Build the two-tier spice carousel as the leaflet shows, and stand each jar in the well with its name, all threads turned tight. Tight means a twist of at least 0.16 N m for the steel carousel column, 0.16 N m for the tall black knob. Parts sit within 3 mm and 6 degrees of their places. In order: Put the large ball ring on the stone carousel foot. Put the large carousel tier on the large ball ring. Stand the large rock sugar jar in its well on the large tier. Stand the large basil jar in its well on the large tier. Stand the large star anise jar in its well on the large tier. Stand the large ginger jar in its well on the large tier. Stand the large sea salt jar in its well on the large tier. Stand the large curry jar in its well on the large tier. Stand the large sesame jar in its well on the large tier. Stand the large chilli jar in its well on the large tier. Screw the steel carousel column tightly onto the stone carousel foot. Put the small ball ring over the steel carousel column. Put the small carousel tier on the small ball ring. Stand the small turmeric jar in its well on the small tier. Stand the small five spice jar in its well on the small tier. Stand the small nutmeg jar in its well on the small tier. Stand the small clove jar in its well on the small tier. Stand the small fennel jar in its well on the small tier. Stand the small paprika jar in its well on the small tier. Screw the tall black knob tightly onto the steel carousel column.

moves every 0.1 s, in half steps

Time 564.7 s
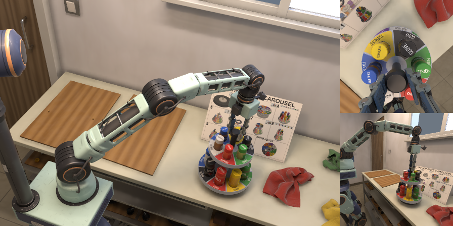C544 R581757489499600501558501419038e502684450

R498500501498618501500
R500498500500614500500
R498498501498614499500
R498498501498616499500
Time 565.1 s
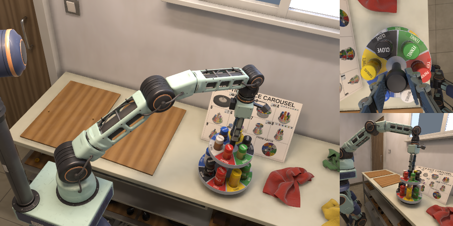C544 R581757489499600501486501401038e501683453

R498498501498618501500
R500498500498618501500
R498498501498614501500
R498498501498616501500
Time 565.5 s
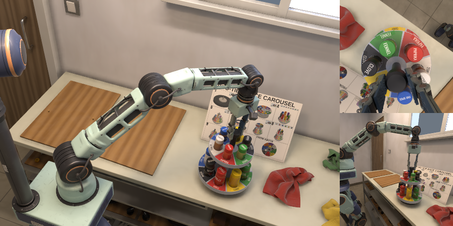C544 R581757489500600501409500459038e499683457

R498498501498616501500
R500498500498614501500e499506511
R500498500500614500500
R500498500500618500500
